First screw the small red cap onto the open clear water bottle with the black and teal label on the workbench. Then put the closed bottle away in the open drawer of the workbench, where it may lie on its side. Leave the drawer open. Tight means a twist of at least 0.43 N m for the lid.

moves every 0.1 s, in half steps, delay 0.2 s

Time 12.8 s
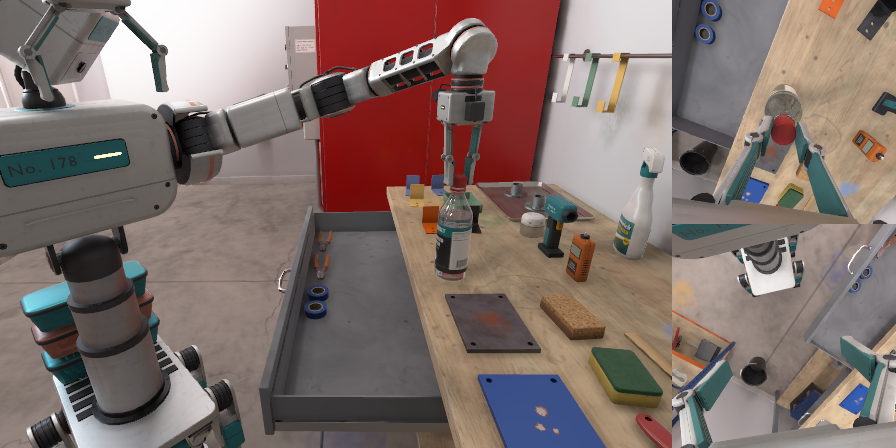C523 R415513405500600500573500568144e347476363 L566564461500600499598500519033e498523504

hold
L500500500500506500500
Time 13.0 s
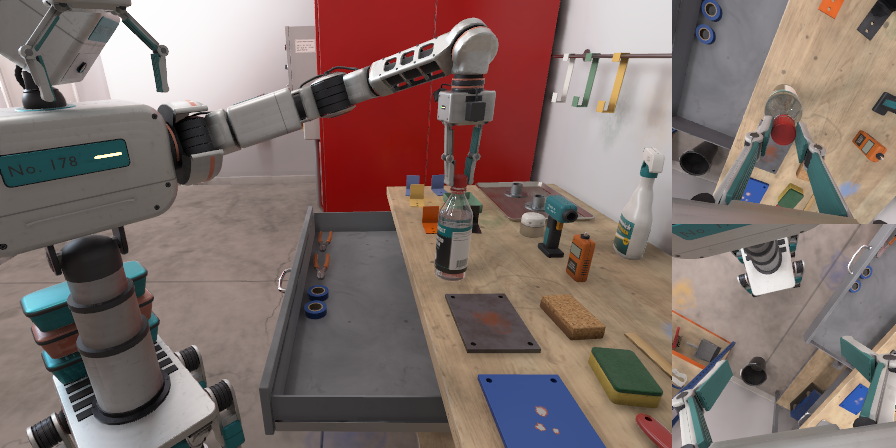C523 R414513405500600500573500568144e347476363 L566564461500600499598500519033e498523504

L500504500500534500500
L500508500500568500500
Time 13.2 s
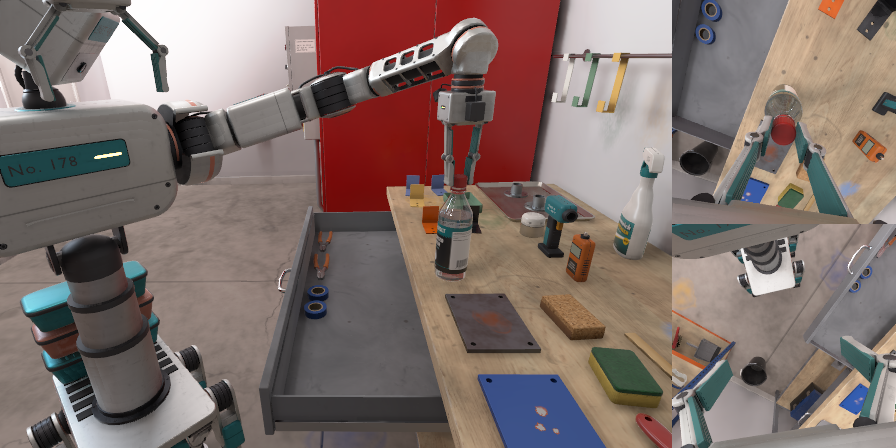C523 R414513405500600500573500568144e347476363 L566564461500600499598500519033e498523504

L500510500500594500500
L500512500502608500500
